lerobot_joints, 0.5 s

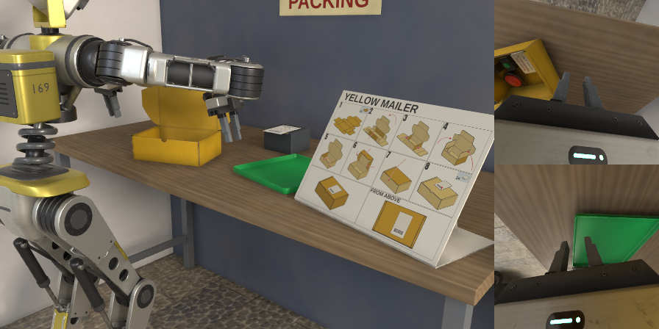R joints 72 66 -75 119 74 -106 148, 370 -329 110, -4 -28 -96, 99 -12 0, 30. L joints 91 49 -91 132 80 -85 68, 358 139 139, 20 -6 -98, 27 96 0, 26. Torso joints 387. Base. Camera -771 -1086 438, 81 51 -29, 53 -85 -1
{"right_j1.pos": 72.1, "right_j2.pos": 65.6, "right_j3.pos": -75.4, "right_j4.pos": 118.8, "right_j5.pos": 74.1, "right_j6.pos": -106.3, "right_j7.pos": 147.7, "right_grip.pos": 27, "left_j1.pos": 91.0, "left_j2.pos": 49.0, "left_j3.pos": -90.5, "left_j4.pos": 131.8, "left_j5.pos": 79.5, "left_j6.pos": -85.0, "left_j7.pos": 67.8, "left_grip.pos": 24, "t1.pos": 387.1, "forward.pos": 0.0, "left.pos": 0.0, "turn_left.pos": 0.0}

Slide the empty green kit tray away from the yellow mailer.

{"right_j1.pos": 68.3, "right_j2.pos": 67.0, "right_j3.pos": -75.5, "right_j4.pos": 114.3, "right_j5.pos": 74.2, "right_j6.pos": -104.2, "right_j7.pos": 159.2, "right_grip.pos": 27, "left_j1.pos": 91.0, "left_j2.pos": 49.0, "left_j3.pos": -90.5, "left_j4.pos": 131.8, "left_j5.pos": 79.5, "left_j6.pos": -85.0, "left_j7.pos": 67.8, "left_grip.pos": 24, "t1.pos": 387.1, "forward.pos": 0.0, "left.pos": 0.0, "turn_left.pos": 0.0}
